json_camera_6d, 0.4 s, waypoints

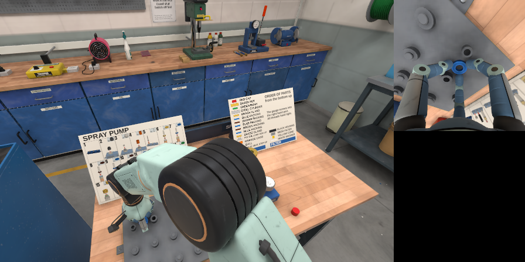R -196 325 642, 0 78 63, -47 -56 69, 30, tips 0 -23 146, 20 11 146, -19 11 146. Base. Camera 669, 0 -78 -62
{"arm": {"position": [-0.196, 0.325, 0.642], "rotation": [-0.885, 0.292, -0.363, -0.466, -0.559, 0.686], "gripper": 0.030, "thumb": [0.000, -0.023, 0.146], "index": [0.020, 0.011, 0.146], "middle": [-0.019, 0.011, 0.146]}, "base": [0.000, 0.000, 0.000]}

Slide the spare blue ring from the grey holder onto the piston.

{"arm": {"position": [-0.196, 0.325, 0.643], "rotation": [-0.885, 0.292, -0.363, -0.466, -0.559, 0.686], "gripper": 0.020, "thumb": [0.000, -0.018, 0.145], "index": [0.014, 0.008, 0.144], "middle": [-0.013, 0.007, 0.144]}, "base": [0.000, 0.000, 0.000]}
